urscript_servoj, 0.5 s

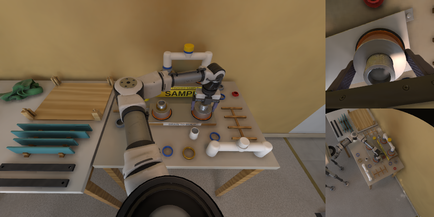R joints -31 91 95 93 -90 -86 116, 763 -147 860, 0 1 -100, 3 -100 -1, 99. Torso joints 632. Base. Camera 248 9 1421, 66 8 -75, 11 -99 0
servoj([-0.5354, 1.5828, 1.6547, 1.6302, -1.5760, -1.4936, 2.0192])
rq_move(26)
set_torso([0.632])
set_base([0.000, 0.000, 0.0000])

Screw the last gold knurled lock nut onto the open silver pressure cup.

servoj([-0.5435, 1.6143, 1.6102, 1.6428, -1.6100, -1.5364, 1.9807])
rq_move(82)
